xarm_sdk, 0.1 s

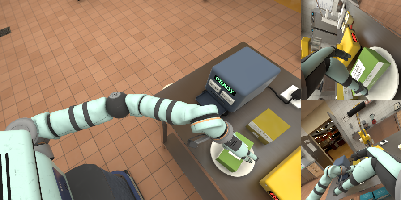R 381 -261 323, 39 90 -20, 92 -39 0, 81, tips 13 -10 103, 18 89 104, 3 90 105. L 652 -165 81, 39 -4 -92, -22 97 -13, 81, tips 12 10 103, 18 -88 104, 3 -89 105. Camera 389 -148 647, 21 46 -86, 83 -54 -8
right.set_servo_cartesian([381.4, -260.6, 322.7, -179.9, -78.5, 66.7])
right.set_gripper_position(850)
right.move_thumb(12.6, -10.3, 103.3)
right.move_index(17.8, 89.0, 104.3)
right.move_middle(3.4, 89.6, 105.3)
left.set_servo_cartesian([652.5, -164.9, 81.1, -171.8, 21.9, -164.2])
left.set_gripper_position(850)
left.move_thumb(12.2, 9.9, 103.3)
left.move_index(17.7, -88.5, 104.4)
left.move_middle(3.3, -89.0, 105.2)

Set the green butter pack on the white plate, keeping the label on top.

right.set_servo_cartesian([381.4, -260.6, 322.6, -179.8, -78.5, 66.6])
left.set_servo_cartesian([641.5, -156.8, 113.4, -171.8, 21.9, -164.2])
left.set_gripper_position(846)
left.move_thumb(12.4, 10.3, 103.2)
left.move_index(17.7, -90.1, 104.3)
left.move_middle(3.4, -89.4, 105.2)
